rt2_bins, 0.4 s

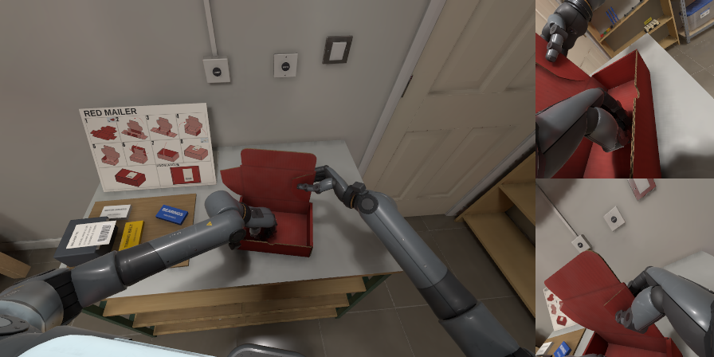R 578 -23 973, -4 94 -34, 100 4 1, 7, tips 16 32 123, 24 55 124, 6 55 124, -13 55 120. L 470 77 819, 1 0 -100, -50 86 0, 9, tips 17 -35 123, 25 -60 125, 6 -60 125, -14 -60 121. Base. Head 9 50. Camera 122 11 1516, 64 10 -76, 15 -99 0

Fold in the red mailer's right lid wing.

0 126 123 128 128 128 128 189 128 122 128 129 137 128 128 138 128 127 134 128 128 128 128 128 128 128 226 128 129 128 128 128 128 128 128 128 128 128 128 128 128 128 128 128
